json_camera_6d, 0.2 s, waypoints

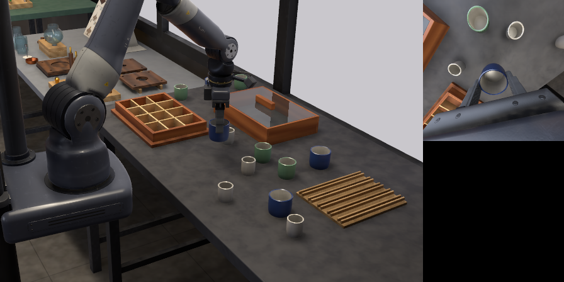R 22 -48 1636, -2 90 44, 2 44 -90, 56. Base. Camera 790, 3 -90 -44
{"arm": {"position": [0.022, -0.048, 1.636], "rotation": [1.000, 0.014, 0.024, 0.016, 0.441, -0.897], "gripper": 0.056}, "base": [0.000, 0.000, 0.000]}

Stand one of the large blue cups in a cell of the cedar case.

{"arm": {"position": [0.022, -0.048, 1.635], "rotation": [1.000, 0.014, 0.024, 0.016, 0.443, -0.896], "gripper": 0.048}, "base": [0.004, 0.013, 0.005]}
